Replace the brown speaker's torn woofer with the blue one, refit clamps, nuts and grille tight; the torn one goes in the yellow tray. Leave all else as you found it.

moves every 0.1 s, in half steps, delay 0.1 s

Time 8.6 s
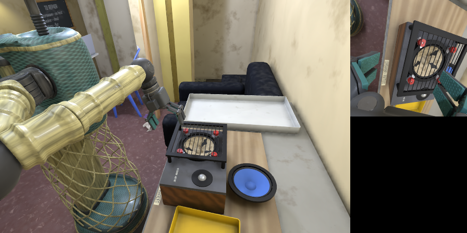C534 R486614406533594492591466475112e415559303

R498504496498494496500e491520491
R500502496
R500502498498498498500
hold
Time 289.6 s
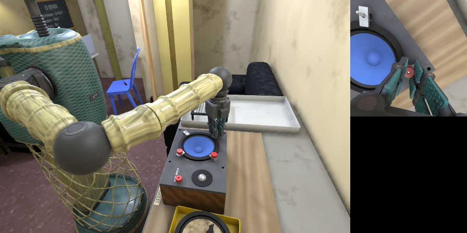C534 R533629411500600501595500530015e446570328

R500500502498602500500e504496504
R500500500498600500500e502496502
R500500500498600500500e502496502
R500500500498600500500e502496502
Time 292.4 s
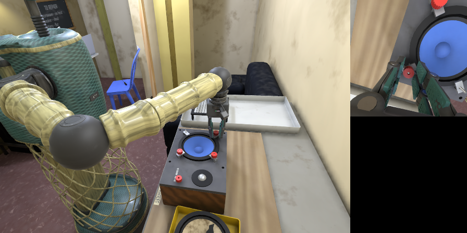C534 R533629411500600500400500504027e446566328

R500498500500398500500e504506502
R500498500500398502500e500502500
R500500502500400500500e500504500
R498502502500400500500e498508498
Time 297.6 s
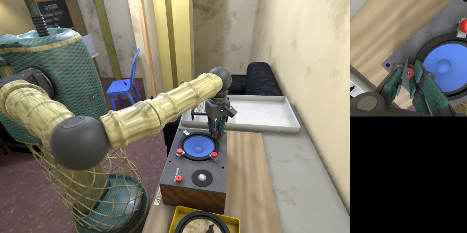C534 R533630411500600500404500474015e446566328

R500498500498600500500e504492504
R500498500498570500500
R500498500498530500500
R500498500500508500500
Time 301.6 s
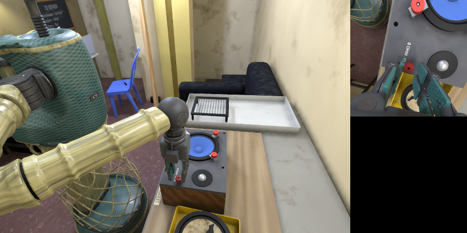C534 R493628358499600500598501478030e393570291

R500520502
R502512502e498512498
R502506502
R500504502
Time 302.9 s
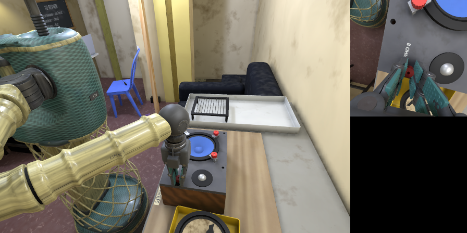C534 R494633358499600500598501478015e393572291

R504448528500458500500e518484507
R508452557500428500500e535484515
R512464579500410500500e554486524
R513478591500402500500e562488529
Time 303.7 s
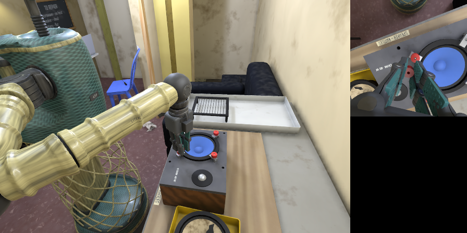C534 R497620383500600500569500573015e411567300

R513500597500402500500e569502545
R511500595500402500500e567504547
R511502593502404500500e565506549
R512504587502408500500e559508546
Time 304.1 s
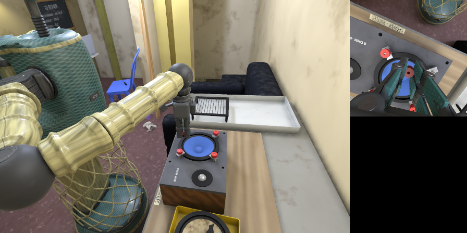C534 R500620404500600499501501600015e426567309

R509516563502432500500e543510537
R505526534500458500500e524514522
R501518512502480500500
hold
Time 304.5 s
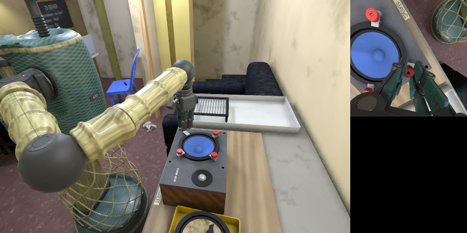C534 R502624418499600499451500587015e436569318

hold
R500500502
hold
R500502500
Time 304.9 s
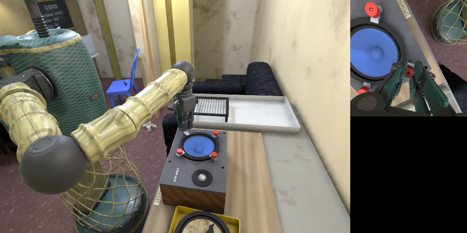C534 R502624418499600500449500586015e436570318

R498502500
R498504500
R500508500
R500510500
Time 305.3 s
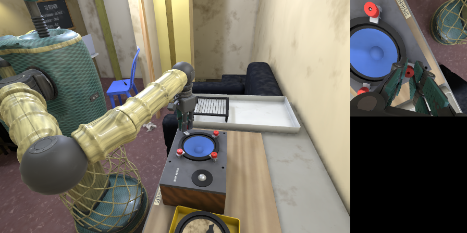C534 R502625418499600500449500586015e436570317

R500510502
R500512502
R500510502
R500508502
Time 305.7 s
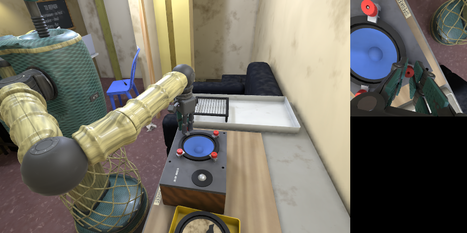C534 R502627418499600500449500586015e436571317

R500508502
hold
R500502502
R500502502500500500500
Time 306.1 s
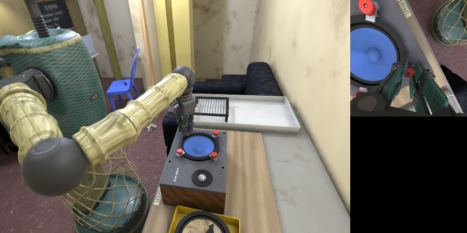C534 R502629418500600500449500586015e436571317

hold
R500502502500506500500
R500502502500542498500e500508500
R500502502500580498500e498508498
R500502502500598498500e498502498
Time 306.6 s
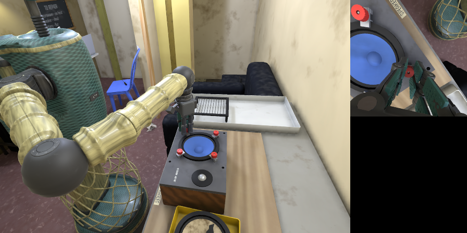C534 R502629418500600500477500597015e436572317

R500502502498602498500e502500502
R500502502498602500500e504500504
R500502502500602500500e500498500
R500502502500602498500e498498498
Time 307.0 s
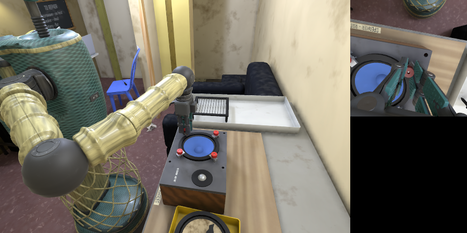C534 R502629418500600500541500591015e436572317

R500502502500602500500e500498500
R500502502500600500500e500498500
R500502502500600500500e500498500
R500502502500602500500e500500500
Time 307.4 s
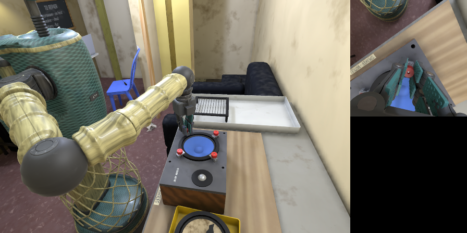C534 R502629418500600500593500538015e436571317

R500502502498602500500e500504498
R500502500498602500500
R500502500500600500500e498498500
R500502500500600500500e498504498
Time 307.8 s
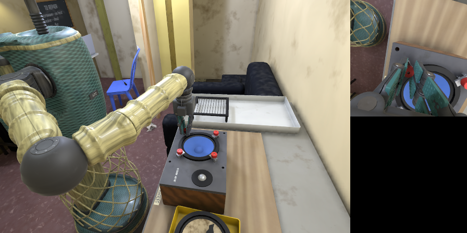C534 R502629418500600500593500464015e436571317

R500502500498600500500e502502502
R500502502498602500500e504496504
R500502502498602498500e502500502
R500502502500602498500e498498498
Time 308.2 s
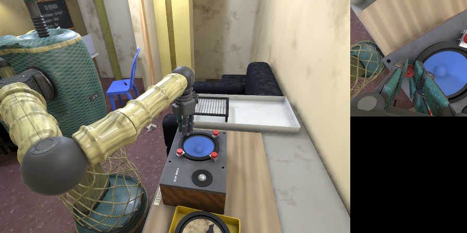C534 R502629418500600500534500406015e436571317

R500502500500600500500e498498498
R500502500500600500500e498500498
R500502502500602500500e500500500
R500502502500602500500e500496500
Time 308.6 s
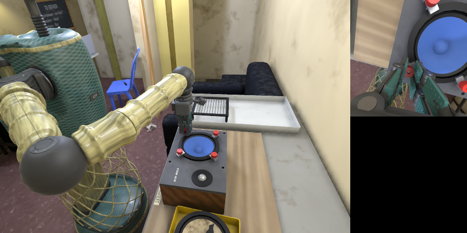C534 R502629418500600500470500405015e436570317

R500502502500600500500e500500500
R500502502498600500500e502500502
R500502502498600498500e502500502
R500502502500576498500
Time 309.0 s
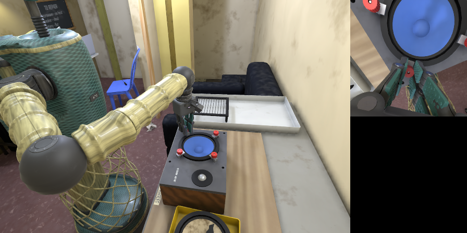C534 R502629418500600500408500460015e436570317

R500502502500534500500
hold
hold
R500500502500500500500
hold
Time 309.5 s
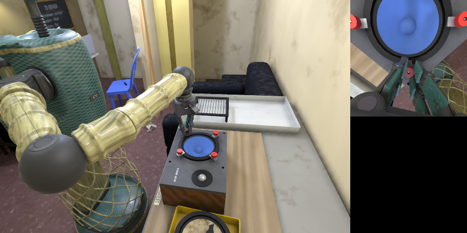C534 R502629418500600500403500474015e436569317

hold
hold
R500500502500500500500
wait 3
R500500502500482500511
R500502502500462500500e500500500
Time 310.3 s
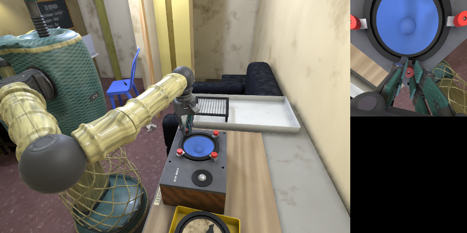C534 R502629418500600500403500475015e436569317

R500502502500434500500e502506502
R500500500500412500500e500506500
R500498500500400500500e500502500
R500498500500400500500e498502498
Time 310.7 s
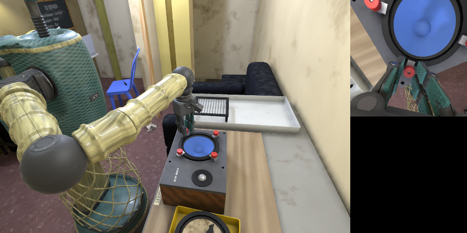C534 R502629418500600500430500428026e436570317

R500500500500400500500e498504498
R500500500500400502500e502504502
R500500500500398502500e504502504
R500500502500398500500e500502500
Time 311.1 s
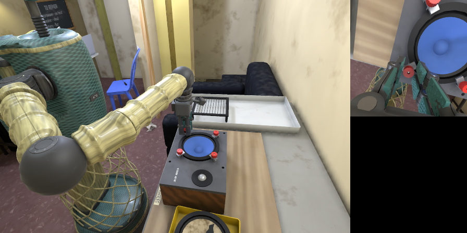C534 R502629418500600500489500401026e436570317

R500498502500400500500e502500502
R500500500500400500500e500504500
R500500500500400500500e498502498
R500502500500398500500e498502498
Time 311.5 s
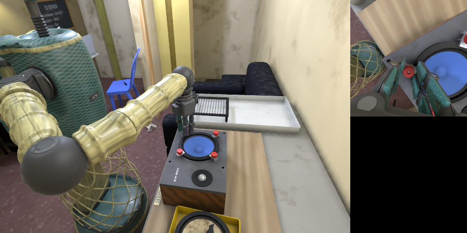C534 R502629418500600500560500420026e436571317

R500500502500398500500e500500500
R500498502500398500500e500500500
R500500502500400502500e502504502
R500500500500400502500e500504498
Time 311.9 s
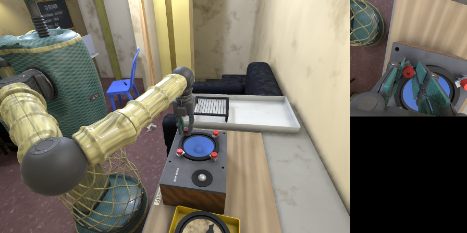C534 R502629418501600500599499483026e436571317

R500500500500398500500e500504500
R500498500500398500500e500500500
R498502502500398500500e498504498
R502496500500398500500e500498500
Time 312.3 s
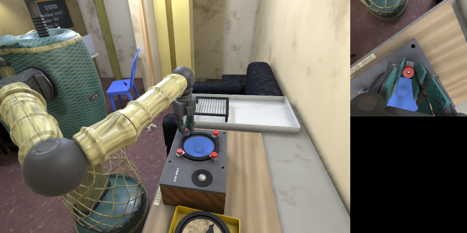C534 R502629418500600500583500555026e436572317

R500500500500400500500e500504500
R500500502500400500500
R500500502500398500500e500500500
R500500500500402500500e498506498
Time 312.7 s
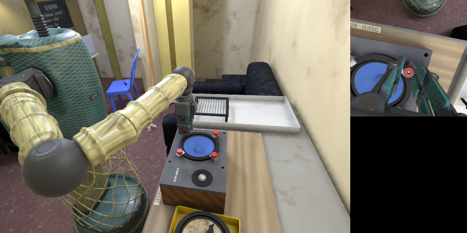C534 R502629418500600500523500597026e436572317

R500500500500434502500
R500498500500472500500
R500500502500494500500
hold
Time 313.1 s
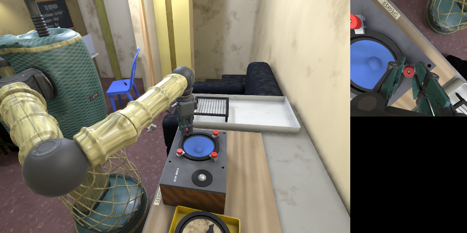C534 R502629418500600500474500596026e436572317

R500500500500502500473
hold
hold
hold
